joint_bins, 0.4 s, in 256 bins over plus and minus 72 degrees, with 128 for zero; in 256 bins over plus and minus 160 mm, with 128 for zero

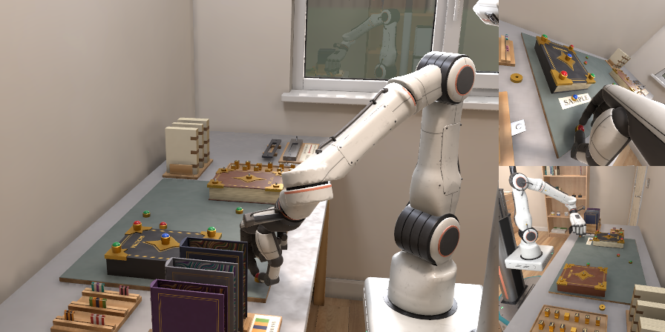R joints -44 -7 127 -66 86 91, 429 154 822, 2 -2 -100, 58 -82 3, 5, tips 24 44 155, 26 78 158, 10 62 96, -14 58 86, -30 57 78. Torso joints 301. Base. Camera 297 1259 1423, 13 -95 -30, -99 -14 1

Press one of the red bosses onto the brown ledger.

134 122 124 126 140 120 0 128 128 128 128 128 128 128 128 125 128 129 125 127 129 126 128 128 128 128
